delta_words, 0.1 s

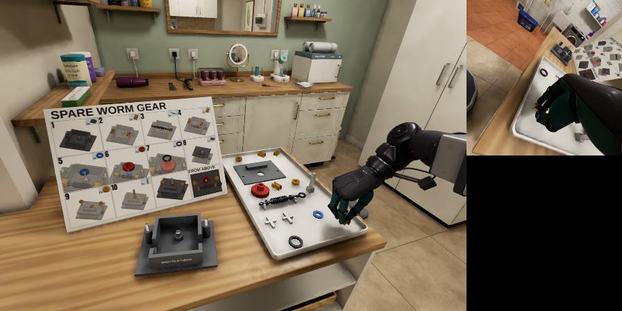R 302 415 432, 0 100 0, -98 0 -18, 10, tips 15 34 122, 24 60 122, 6 60 123, -8 28 65, -17 31 57. Base. Camera 1297, 2 50 87, 100 -4 0

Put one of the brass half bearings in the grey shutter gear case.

R up 21 away 1 close 10t502512495i499494498m500495498r500500499l501500501
